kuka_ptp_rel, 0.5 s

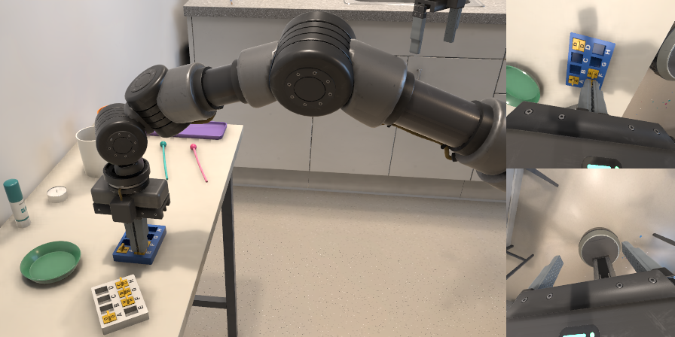R joints 152 -7 -125 85 -49 65 -173, 456 16 258, 0 0 -100, 0 -100 0, 110. L joints -51 138 -9 58 -34 57 64, 510 701 33, -1 0 -100, -73 -68 0, 2. Torso joints 528. Camera -106 934 572, 67 -52 -53, -62 -79 -1

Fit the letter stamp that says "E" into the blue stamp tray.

L: PTP_REL {A1 -0.53, A2 -0.22, A3 0.33, A4 -0.09, A5 0.23, A6 -0.31, A7 0.13}
L: GRIP(12.9)
